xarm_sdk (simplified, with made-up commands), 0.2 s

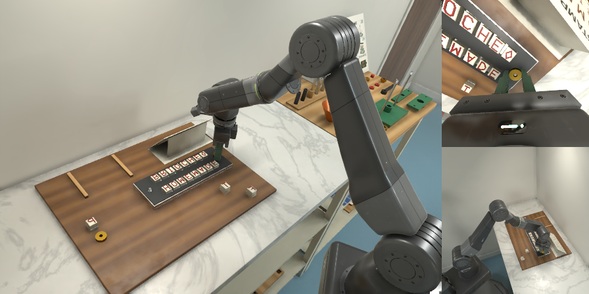R 560 -301 868, 0 0 -100, 30 -95 0, 26. Base. Camera 353 530 1588, 18 -76 -63, -93 -34 14
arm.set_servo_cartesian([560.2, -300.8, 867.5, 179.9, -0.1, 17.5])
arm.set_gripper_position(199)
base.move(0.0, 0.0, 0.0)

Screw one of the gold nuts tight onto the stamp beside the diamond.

arm.set_servo_cartesian([559.2, -300.5, 868.6, 180.4, 0.1, 0.0])
arm.set_gripper_position(315)
base.move(-0.1, 0.2, 0.0)
